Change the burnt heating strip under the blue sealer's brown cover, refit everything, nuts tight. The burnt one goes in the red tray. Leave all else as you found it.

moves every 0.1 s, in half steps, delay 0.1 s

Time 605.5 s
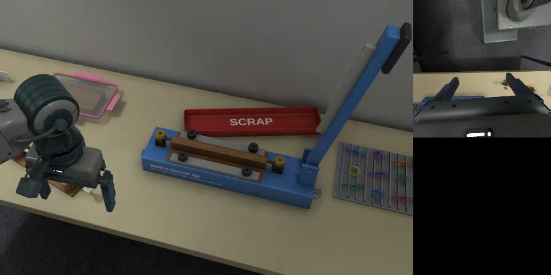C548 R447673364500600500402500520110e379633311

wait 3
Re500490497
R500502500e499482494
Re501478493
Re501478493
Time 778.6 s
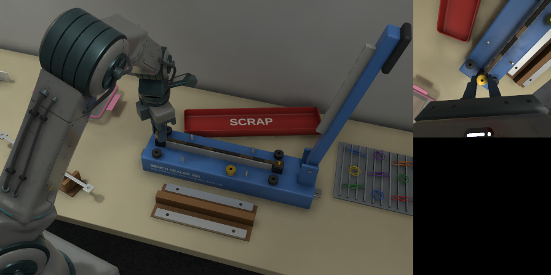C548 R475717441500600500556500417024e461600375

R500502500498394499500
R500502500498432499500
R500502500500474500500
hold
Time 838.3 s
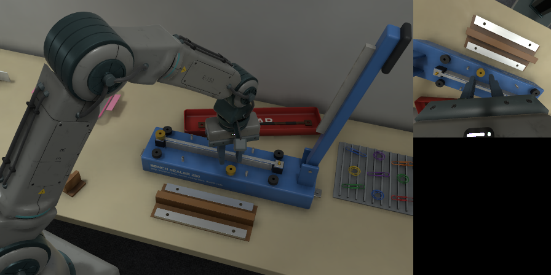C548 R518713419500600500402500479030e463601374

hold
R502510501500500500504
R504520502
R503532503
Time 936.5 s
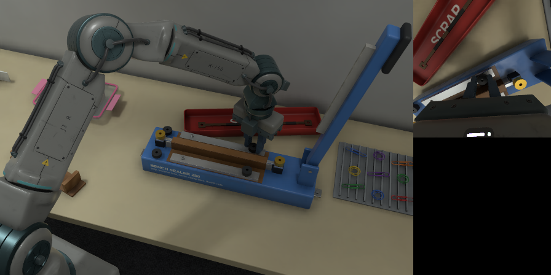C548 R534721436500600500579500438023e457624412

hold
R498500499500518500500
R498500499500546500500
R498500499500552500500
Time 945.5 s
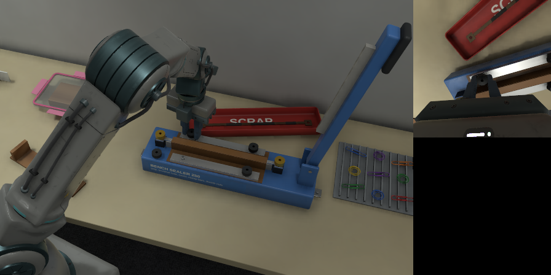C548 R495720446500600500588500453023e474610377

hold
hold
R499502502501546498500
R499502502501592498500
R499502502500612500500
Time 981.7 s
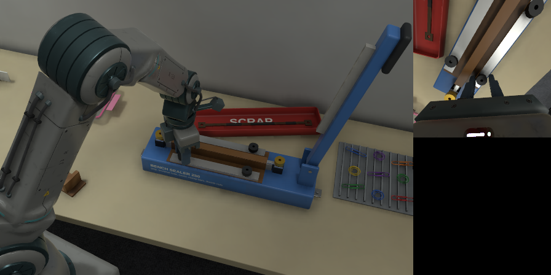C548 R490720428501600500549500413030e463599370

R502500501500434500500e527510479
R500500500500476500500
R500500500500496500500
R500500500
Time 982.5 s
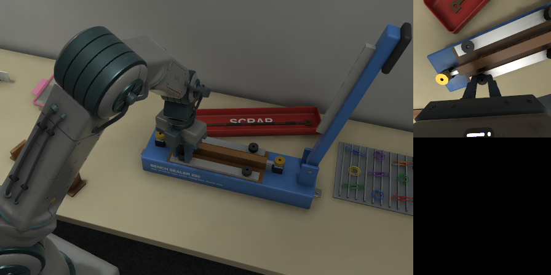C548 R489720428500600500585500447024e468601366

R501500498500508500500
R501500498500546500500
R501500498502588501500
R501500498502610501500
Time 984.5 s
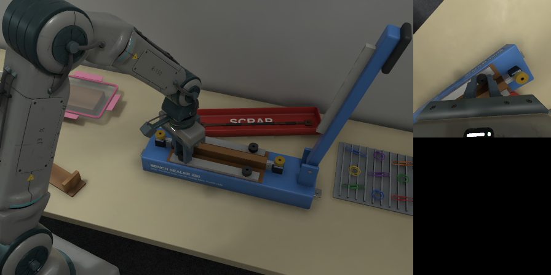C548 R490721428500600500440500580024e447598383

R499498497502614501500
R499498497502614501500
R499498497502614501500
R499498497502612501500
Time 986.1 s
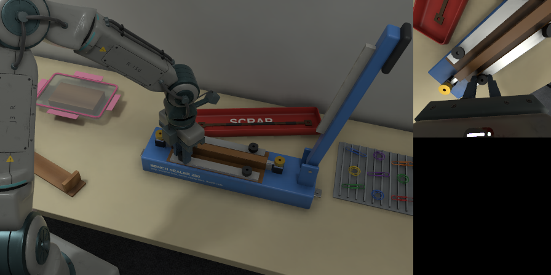C548 R490721428500600500564500423024e427605403

hold
R503498499500498500510
R503498499500498500506
R500500500500492500500
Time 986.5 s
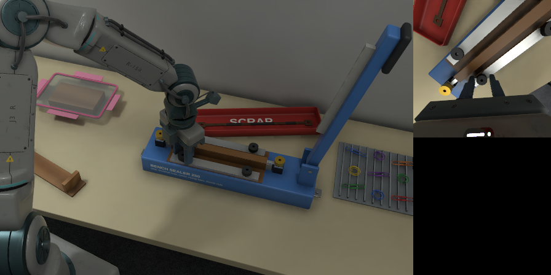C548 R490721427500600500564500423033e426605404

R497502501500454500500
R498500499500412500500
R499500497500392500500
R500500500500388500500
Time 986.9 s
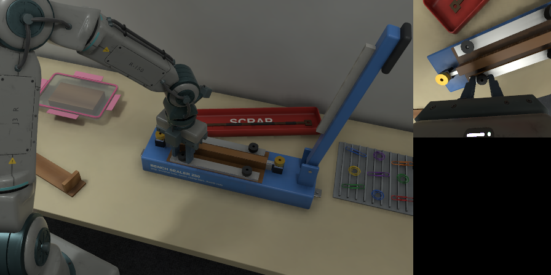C548 R490721427500600500590500456030e429604401

R499500502500388500500
R500498500500388500500
R501498498500388500500
R500500500500388500500
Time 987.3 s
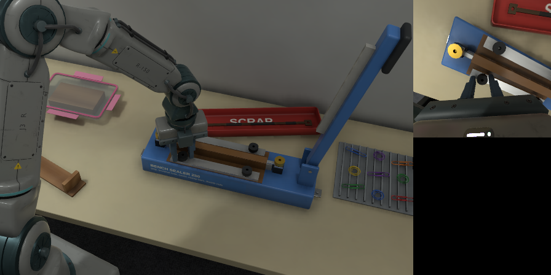C548 R490721427500600500593500536030e435601395

R500500500500388500500
R500498500498388499500
R500500500498388499500
R500500500500388500500
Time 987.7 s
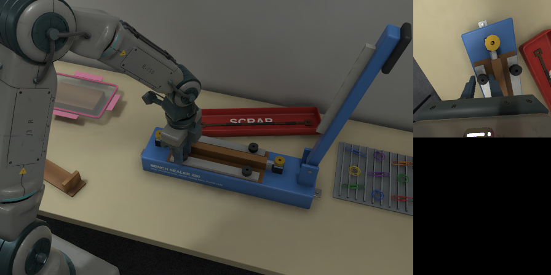C548 R490721427500600500536500593030e440599390

R500500500500388500500
R500498500500388500500
R500500500498388499500
R500500500498388499500
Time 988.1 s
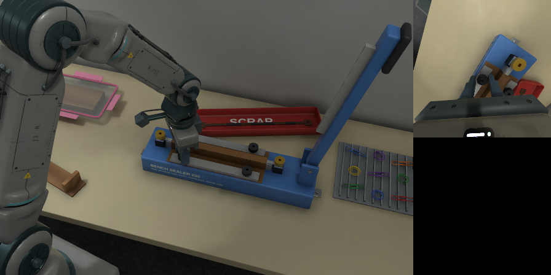C548 R490721428500600500456500590030e445598385

R498500499500388500500
R500500500500388500500
R501500498498388499500
R500500500498388499500
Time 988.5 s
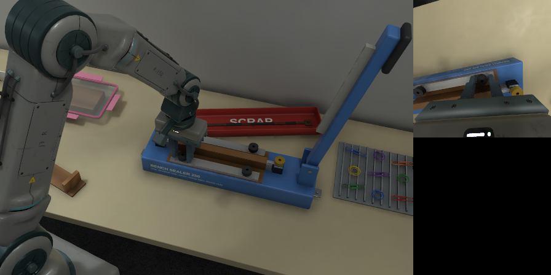C548 R490721428500600500404500529030e449598381

R500500500498388499500
R500500500498388499500
R500500500497388501500
R500500500499388502500
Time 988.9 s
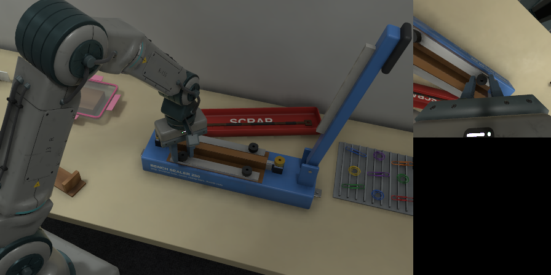C548 R489721428500600500414500449030e454598378

R500500500500388500500
R500500500500388500500
R498500499498388499500
R500500500498388499500
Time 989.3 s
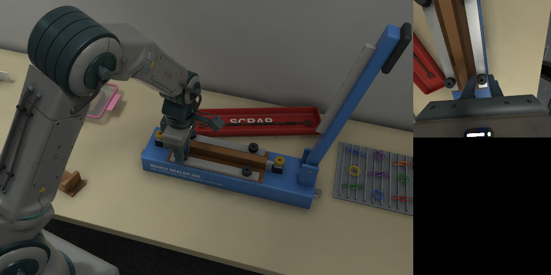C548 R489721428500600500479500402030e459598374

R500500500500388500500
R500500500499388502500
R501500498497388501500
R500500500498396499500
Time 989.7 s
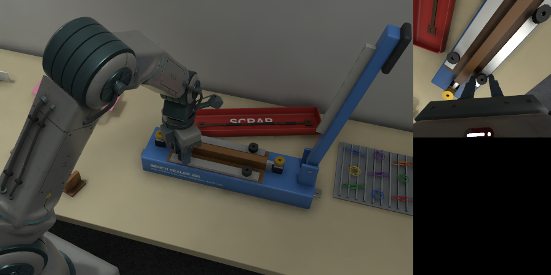C548 R489721428500600500549500413030e464600370

R500500500500434500500
hold
R500500500
hold
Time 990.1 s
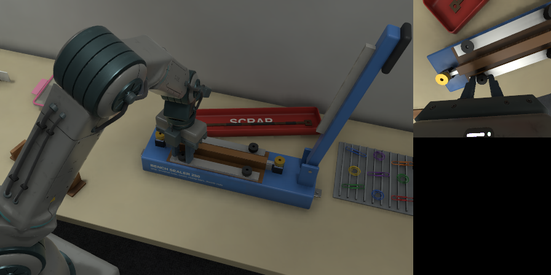C548 R489720428500600500585500447030e468601367

R500500500500500500470
hold
hold
hold
R500500500500508500500
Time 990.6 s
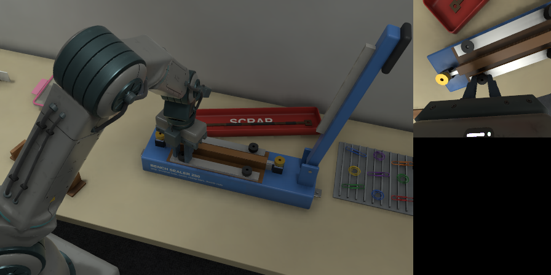C548 R489720428500600500585500447023e468601367

R500500500500546500500
R500500500502588501500
R500500500502608501500
R500500500500612500500
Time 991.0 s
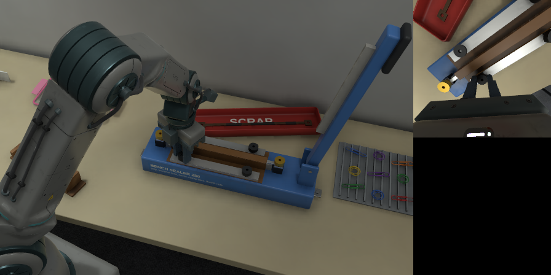C548 R489721428500600500563500423023e465600369

R501500498501614498500
R501500498501614498500
R501500498502612501500
R501500498502612501500
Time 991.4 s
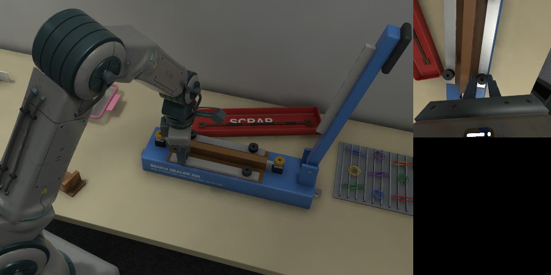C548 R489721428500600500486500401023e460599373

R501500498500612500500
R501500498501612498500
R502500496501612498500
R500500496502614501500
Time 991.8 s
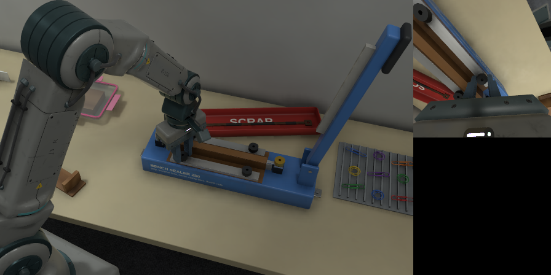C548 R489721428500600500418500443023e455598377

R500500496502614501500
R500500496500612500500
R500500496500612500500
R500500496500612500500
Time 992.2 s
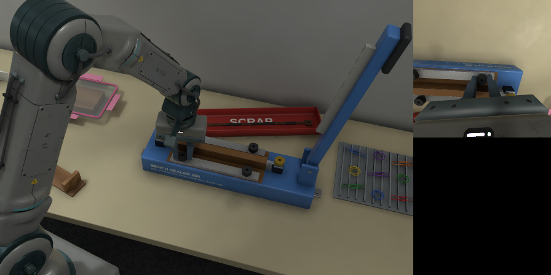C548 R490721428500600501403500522023e450598381

R497500497500612500500
R497500497499612502500
R497500497499612502500
R497500497501612503500
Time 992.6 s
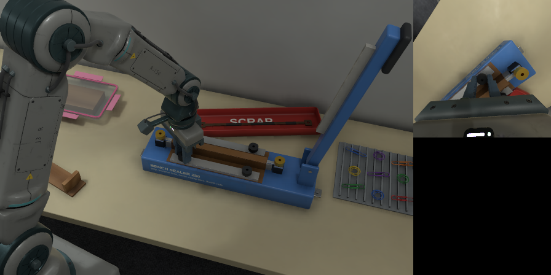C548 R490721428501600500450500587023e446598385

R497500497501614503500
R496500498502614501500
R496500498502612501500
R498500499502612501500
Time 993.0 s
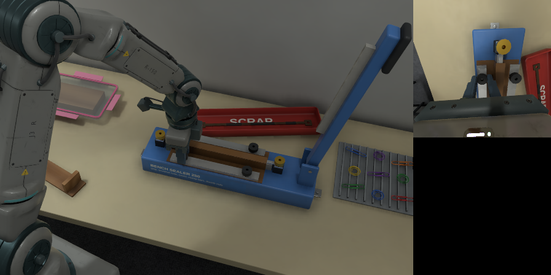C548 R490721428500600500531500595023e441599389

R498500499502612501500
R498502499502612501500
R498502499502612501500
R498502499502612501500
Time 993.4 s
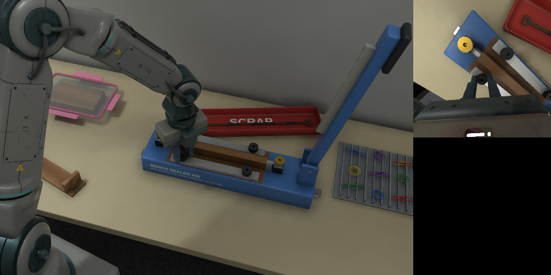C548 R490721427500600500591500542023e436600394

R500502500500612500500
R500502500500606500500
R500502500500568500500
R500502500500528500500
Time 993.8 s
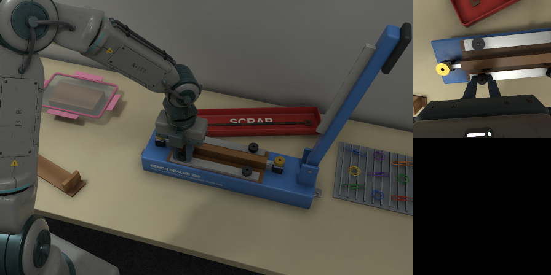C548 R490721427500600500593500464023e431603399

hold
hold
R500502500500530500500
R500502500500554500500
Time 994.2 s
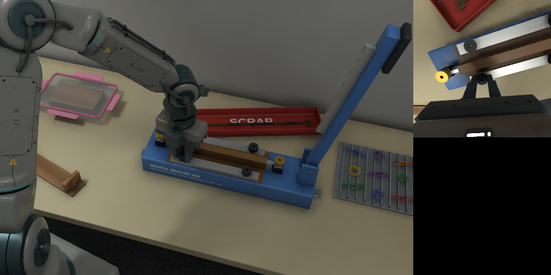C548 R490721428500600500589500454023e430603400

R500502500500544500500
R500502500500520500500
hold
hold
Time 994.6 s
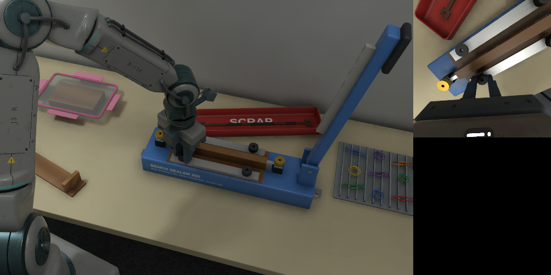C548 R490721428500600500574500433024e428604402

R500502500500502500510
R500502500500502500505
hold
hold
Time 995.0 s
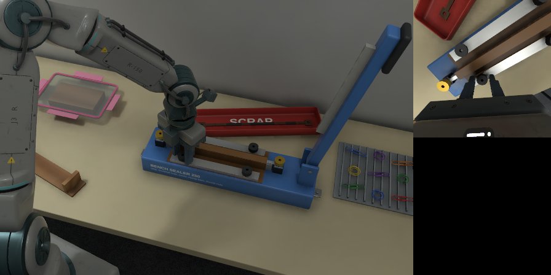C548 R490721428500600500574500432029e428604402

R501492498
R501478498
R502458496500496500500
R503438493500486500500
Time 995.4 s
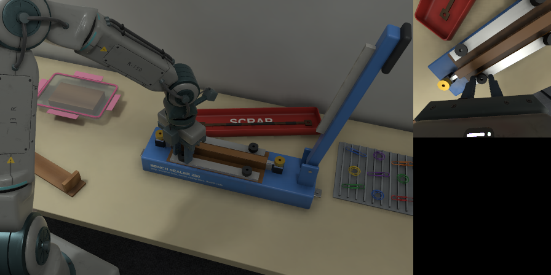C548 R490719427500600500573500432029e427604401

R507422485500472500500
R511414476500458500500
R514412469499446502500
R518412466500442500500
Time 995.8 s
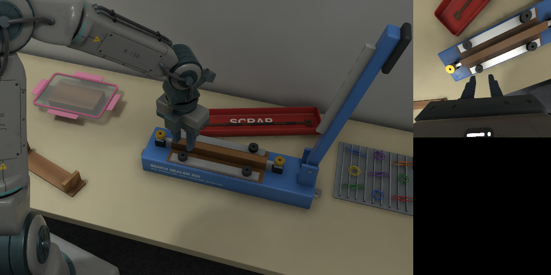C548 R491706425500600500582500443029e425597390

R515424472498450499500
R510444478498462499500
R505466489500476500500
R503486495
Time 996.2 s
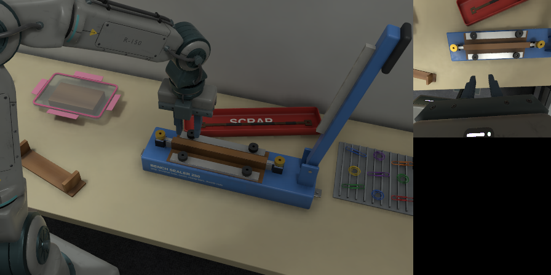C548 R494688419500600500598500481029e426591376

hold
hold
hold
hold
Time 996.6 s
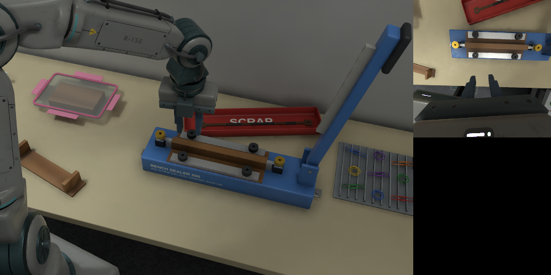C548 R494686418500600500599500485029e427590374

hold
hold
hold
hold
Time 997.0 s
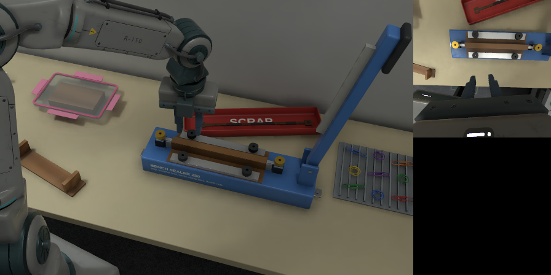C548 R494686418500600500599500485029e427590374

hold
hold
hold
hold
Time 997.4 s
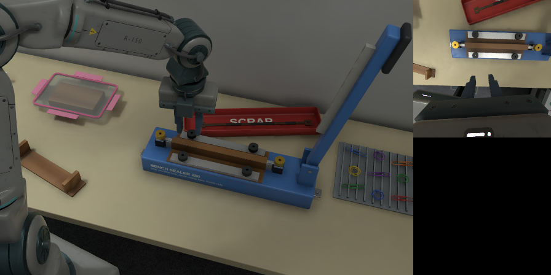C548 R494686418500600500599500485029e427590374

done
